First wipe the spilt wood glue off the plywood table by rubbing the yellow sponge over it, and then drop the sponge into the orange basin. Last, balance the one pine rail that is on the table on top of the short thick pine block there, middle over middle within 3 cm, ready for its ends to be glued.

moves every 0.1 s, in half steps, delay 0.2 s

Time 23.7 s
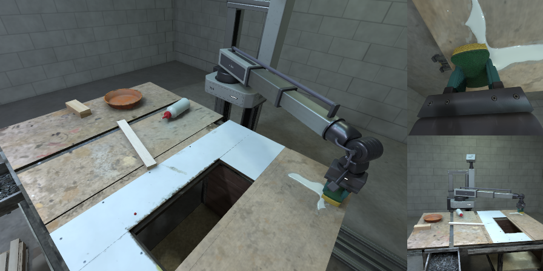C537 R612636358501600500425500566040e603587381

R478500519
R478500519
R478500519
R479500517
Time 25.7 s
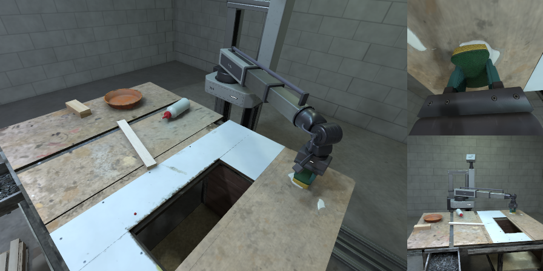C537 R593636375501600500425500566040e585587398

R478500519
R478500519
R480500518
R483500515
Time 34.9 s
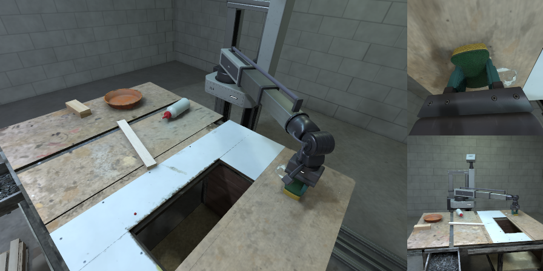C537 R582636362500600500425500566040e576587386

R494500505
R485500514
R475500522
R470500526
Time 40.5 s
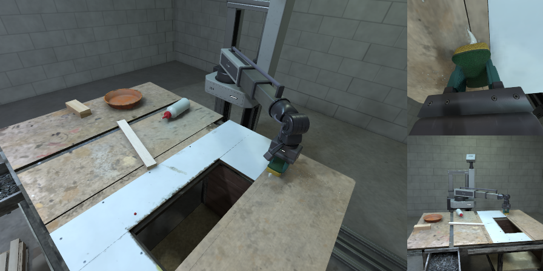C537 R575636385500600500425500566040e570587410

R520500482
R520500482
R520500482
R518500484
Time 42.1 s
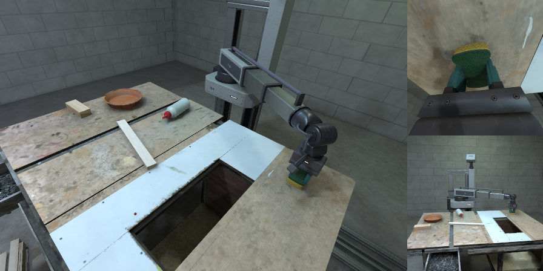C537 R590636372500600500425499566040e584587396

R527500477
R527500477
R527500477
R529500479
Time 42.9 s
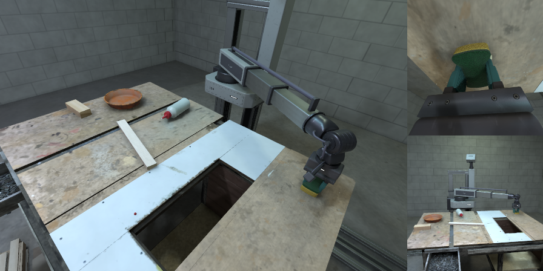C537 R600636364499600500425499566040e592587388

R515500488
hold
hold
hold
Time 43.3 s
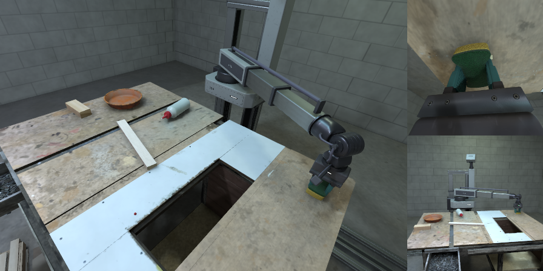C537 R602636362500600500425499566040e595587386

hold
hold
hold
hold
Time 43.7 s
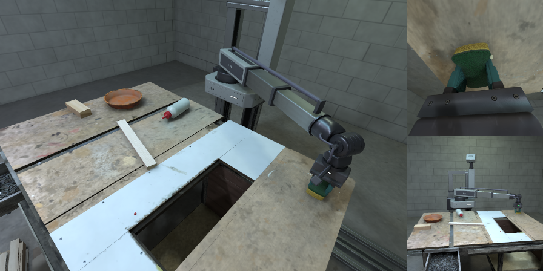C537 R603636362500600500425499566040e595587386

R501496498
R501488498e500486500
R501478498e500476500
R501476498e500476500
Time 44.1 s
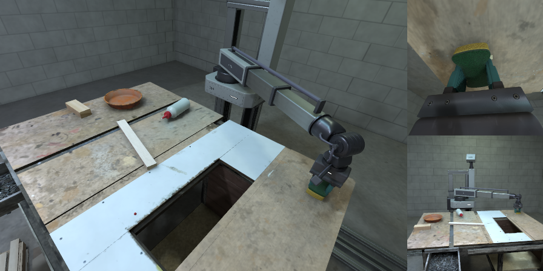C537 R603635362500600500425500566040e595586386

R500484500e500484500
hold
hold
hold
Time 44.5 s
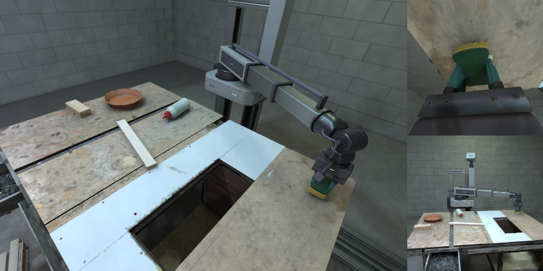C537 R603632362500600500425500566039e595583386

R491500506
R478500511
R453500526
R431500538
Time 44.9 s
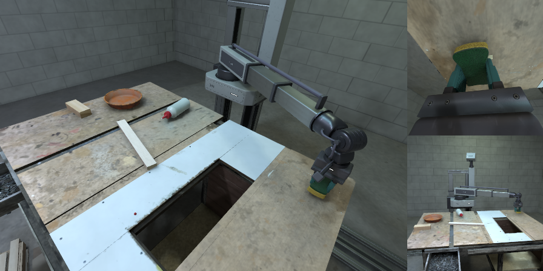C537 R601632363500600500425500566039e593583387

R410500550
R399500557
R395500559
R392500560
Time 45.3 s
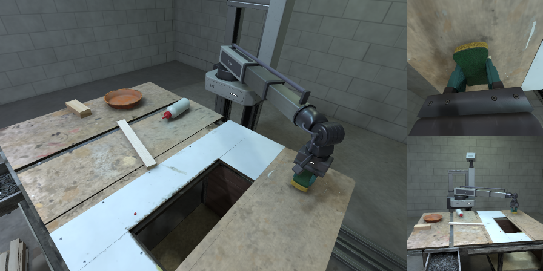C537 R586632371500600500425500566039e579583396

R402500555
R414500548
R439500533
R459500521
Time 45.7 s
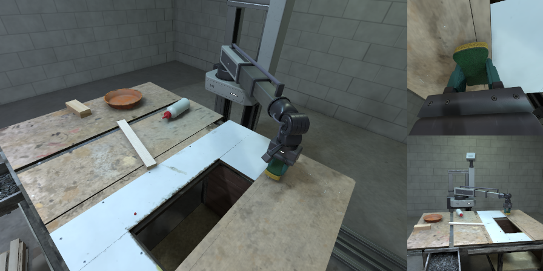C537 R567632382500600500425500566039e563583407

R482500509
hold
hold
hold
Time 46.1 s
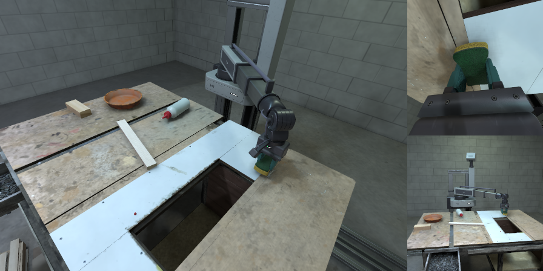C537 R561632385500600500425500566039e558583410

hold
hold
hold
hold
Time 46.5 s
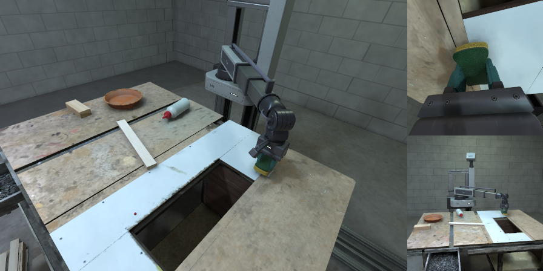C537 R561632385500600500425500566039e558583409

hold
R500508500e499508502
R500520500e499522502
R500530500e499530502
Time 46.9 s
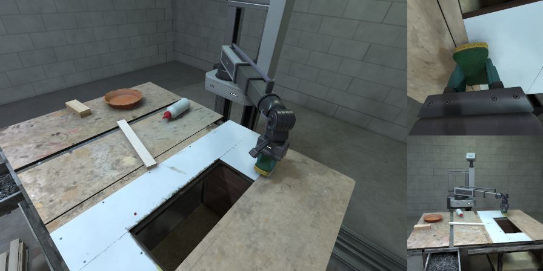C537 R561632385500600500425500566039e558584409

R500524500e499524502
hold
hold
hold
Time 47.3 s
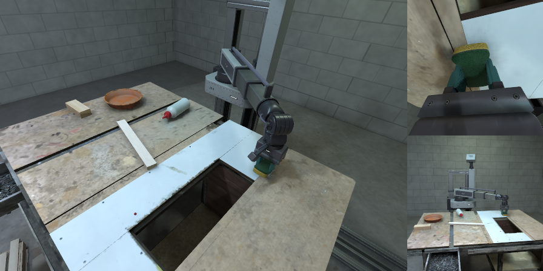C537 R561636385500600500425500566040e558588409

R504500498
R506502495
R510502492
R511500491
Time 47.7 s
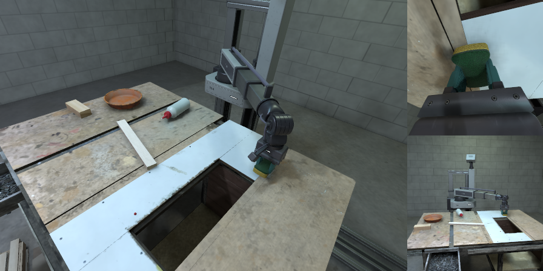C537 R562637384500600500425500566040e558588409

R512500489
R513500487
R513502487
R513502487
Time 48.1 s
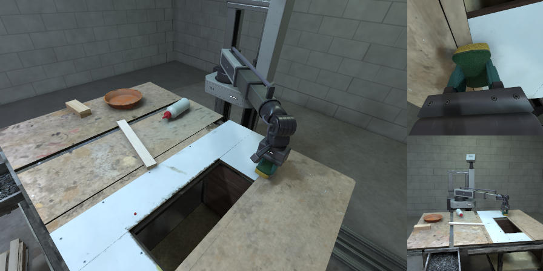C537 R564636383500600500425499566039e560588407

R513502487
R513500487
R513500487
R516500487
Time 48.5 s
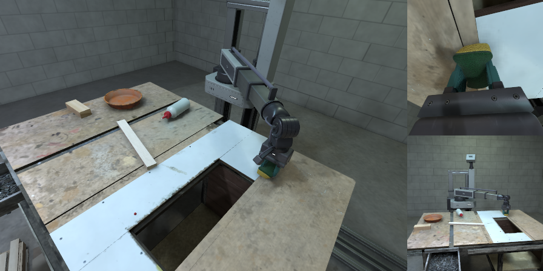C537 R565637381499600501425499567039e562588406

R516500487
R517500485
R520500482
R523500480
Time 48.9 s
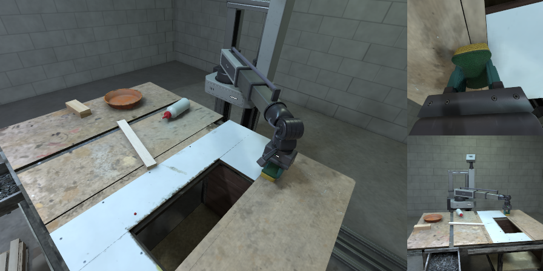C537 R568637379500600500425499566040e564588403

R525500478
R526500476
R528500476
R528500476
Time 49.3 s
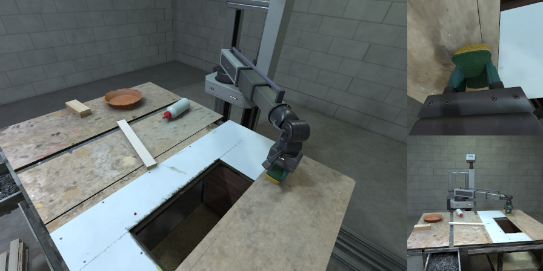C537 R572637375499600501425499566040e567588400

R526500476
R525502478
R523502480
R520502482
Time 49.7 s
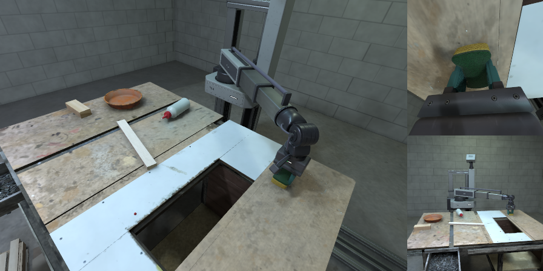C537 R576636372499600501425499566040e572588396

R515502486
hold
hold
hold
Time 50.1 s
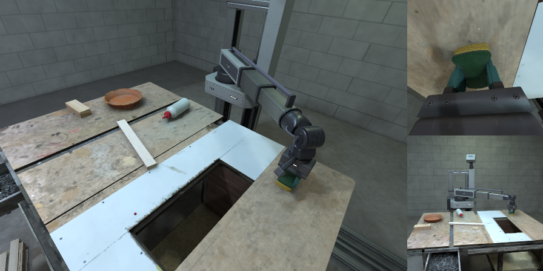C537 R579636369499600501425499566040e574588393

hold
hold
hold
hold
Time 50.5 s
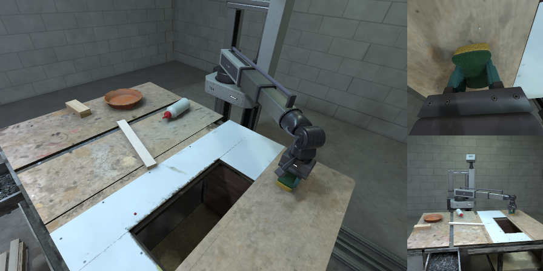C537 R579636369499600501425499566040e574588393

R504496498
R504484498e500482500
R504466498e500466500
R501448498e499454502
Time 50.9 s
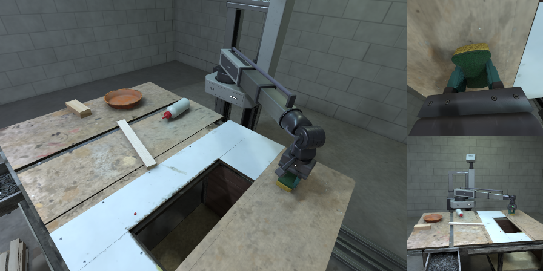C537 R579636369500600500425499566040e574587393

R500436500e499448502
R500434500e499448502
R500436500e499450502
R500436500e499450502
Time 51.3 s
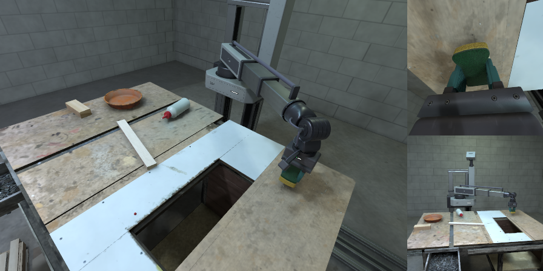C537 R579625369500600500425500566039e574577393

R500438500e499450502
R500446500e499450502
R500460500e499460502
hold
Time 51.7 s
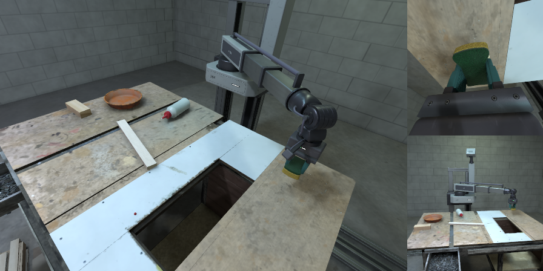C537 R579616369500600500425500566039e574567393

hold
hold
hold
hold
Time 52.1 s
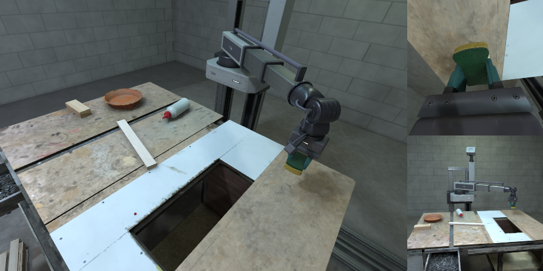C537 R579614369500600500425500566039e574565393

R491500506500498500500
R480500515500496500500
R459500532500492500500
R441500544500486500500
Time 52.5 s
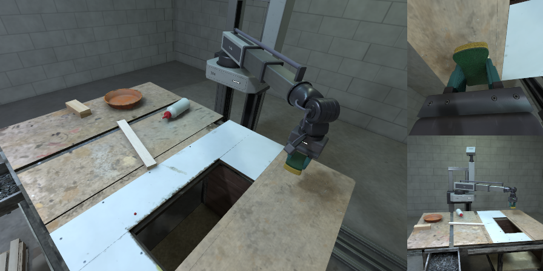C537 R577614371500600500424500565039e572565395

R419500559500482500500
R407500565500480500500
R400500572500480500500
R401500571500480500500
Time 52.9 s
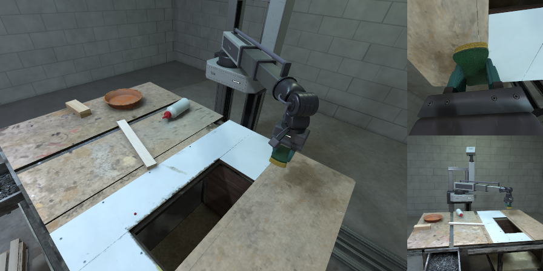C537 R564614380500600500418500557039e560565405

R400500572500478500500
R403500572502478501500
R402500574502478501500
R401500571502480501500
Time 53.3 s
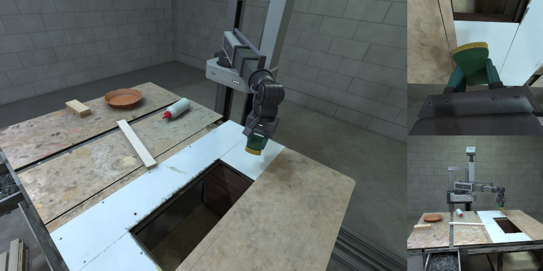C537 R545614394501600500411501545039e544565419

R401500571499480502500
R401500571499480502500
R400500572502478501500
R400500572502478501500
